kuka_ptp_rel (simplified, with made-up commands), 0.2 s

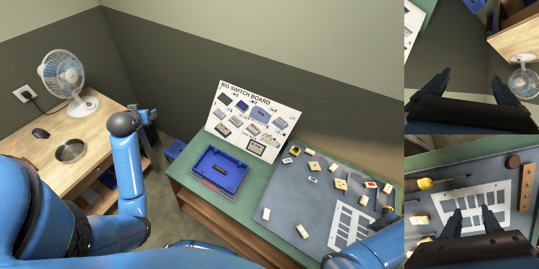R joints 56 18 83 0 -101 -124, 344 -601 68, 0 1 -100, -93 37 0, 46. L joints 17 6 133 0 -87 0, 542 359 319, 75 23 -62, -29 96 0, 94. Torso joints 737. Base. Camera 103 16 854, 58 13 -80, 21 -98 0

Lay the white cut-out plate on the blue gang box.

R: PTP_REL {A1 -0.05, A2 0.01, A3 -0.48, A4 -0.01, A5 0.46, A6 0.05}
